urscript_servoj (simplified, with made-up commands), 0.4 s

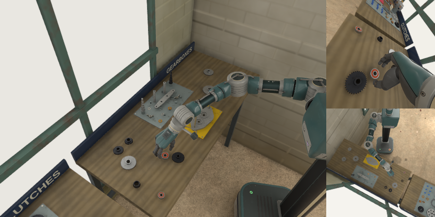R joints 80 13 -87 60 76 -48 2, 698 70 42, 4 -3 -100, 71 71 0, 51, tips 15 14 124, 24 80 125, 6 80 125, -10 40 66, -22 39 60. Torso joints 649. Base. Camera 592 754 1091, 11 -67 -73, -99 -17 0
servoj([1.3879, 0.2337, -1.5229, 1.0442, 1.3333, -0.8376, 0.0407])
rq_move(118)
set_thumb([0.015, 0.014, 0.124])
set_index([0.024, 0.080, 0.125])
set_middle([0.006, 0.080, 0.125])
set_ring([-0.010, 0.040, 0.066])
set_little([-0.022, 0.039, 0.060])
set_torso([0.649])
set_base([0.000, 0.000, 0.0000])

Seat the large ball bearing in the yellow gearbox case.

servoj([1.3472, 0.2208, -1.5258, 1.0134, 1.3158, -0.8027, 0.0248])
rq_move(119)
set_index([0.024, 0.081, 0.125])
set_ring([-0.010, 0.040, 0.067])
set_little([-0.021, 0.039, 0.060])
